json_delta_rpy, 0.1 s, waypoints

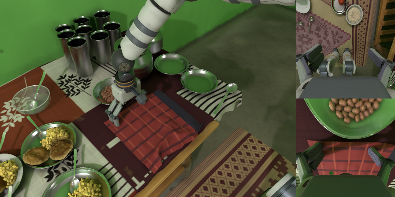R 306 -592 1, 0 0 -100, -99 -12 0, 120. L 337 -65 131, 0 0 -100, 0 -100 0, 120. Camera 553 -131 612, -40 -56 -72, -80 60 -2

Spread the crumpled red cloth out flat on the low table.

{"right": {"position": {"x": 0.0, "y": 0.0, "z": 10.0}, "rotation": {"roll": 0.0, "pitch": 0.1, "yaw": 0.3}, "grip": 0.92}, "left": {"position": {"x": -0.7, "y": 0.2, "z": 0.3}, "rotation": {"roll": 0.0, "pitch": -0.1, "yaw": 0.0}}}
